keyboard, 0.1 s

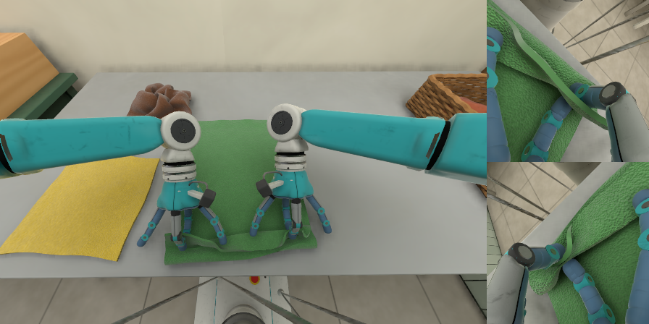R 96 370 93, 3 67 -74, -2 75 67, 2, tips 0 -12 123, 75 0 122, 0 3 117, -76 0 122. L -116 371 72, 2 67 -74, 3 -74 -67, 0, tips 0 10 122, 75 0 122, 0 -3 118, -83 0 119. Base. Head 0 54. Camera 394, 0 81 58, 100 0 0

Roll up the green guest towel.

R> a1 r2 i1 x2 middle 0 1 1 L> a1 r2 s1 i1 x1 thumb 0 1 1 middle 0 -1 2
